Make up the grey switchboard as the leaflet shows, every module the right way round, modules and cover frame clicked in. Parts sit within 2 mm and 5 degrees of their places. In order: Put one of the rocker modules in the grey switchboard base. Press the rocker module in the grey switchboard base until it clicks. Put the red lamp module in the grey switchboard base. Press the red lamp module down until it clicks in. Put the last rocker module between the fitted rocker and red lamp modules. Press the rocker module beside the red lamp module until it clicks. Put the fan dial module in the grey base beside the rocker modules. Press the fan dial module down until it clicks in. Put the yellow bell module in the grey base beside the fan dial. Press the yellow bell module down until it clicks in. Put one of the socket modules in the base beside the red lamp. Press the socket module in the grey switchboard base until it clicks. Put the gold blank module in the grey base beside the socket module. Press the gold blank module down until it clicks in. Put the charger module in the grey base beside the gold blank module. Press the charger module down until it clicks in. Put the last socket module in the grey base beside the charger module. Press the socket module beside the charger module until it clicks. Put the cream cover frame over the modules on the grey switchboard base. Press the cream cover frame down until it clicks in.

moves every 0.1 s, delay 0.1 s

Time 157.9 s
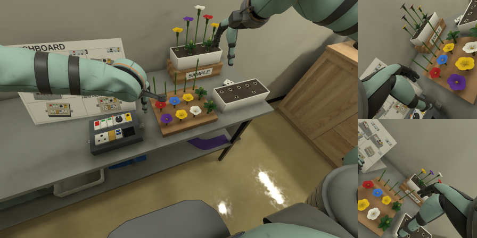C554 R534559353500600500469500595080t513490603i518589604m503590605e609532302 L476599339500600502504502400058t513496605i518426605m504426605e415530282

B528444465
B530442463
B530441462
B529442462
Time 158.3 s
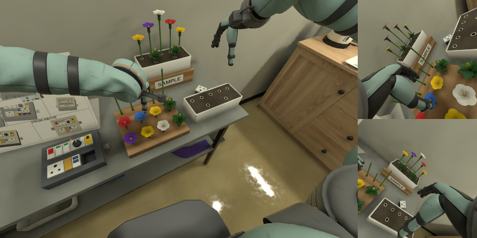C554 R534559353500600500469500595080t513490603i518589604m503590605e605532300 L476599339499600503504503400058t513496605i518426605m504426605e410530278

B528445464
B527449467
B524454471
B520461475
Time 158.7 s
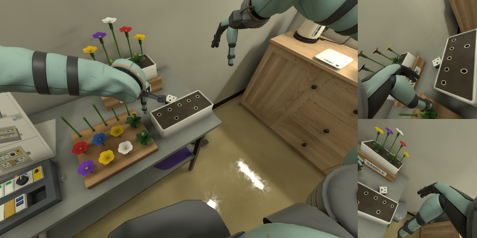C554 R534560352500600500469500595080t513490603i518589604m503590605e605532300 L475599338499600502504502400058t513496605i518426605m504425605e410530278

B516469480
B512477485
B507486491
hold
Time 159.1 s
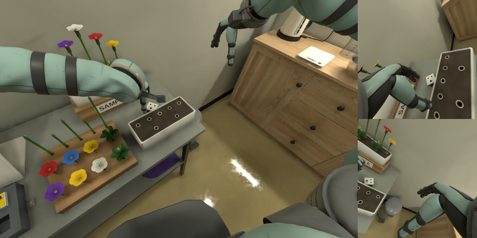C554 R533560352500600500469500595080t513490603i518589604m503590605e606532300 L475599338499600502504502400058t513496605i518426605m504425605e411530279

hold
L495503506500503500500 B500500500
L495510519500506500500
L496518532499509500500
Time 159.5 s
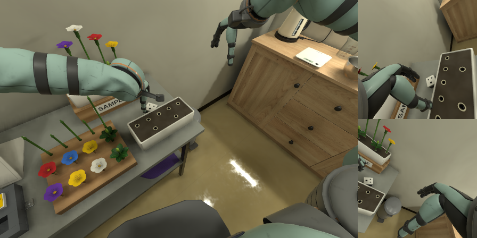C554 R534559353500600500469500595080t513490603i518589604m503590605e609532303 L475601343499600502500502400058t513496605i518426605m504425605e414533283

L494523539499513500500
L495527538500515499500
L498529533500515499500
L500530521500512499500
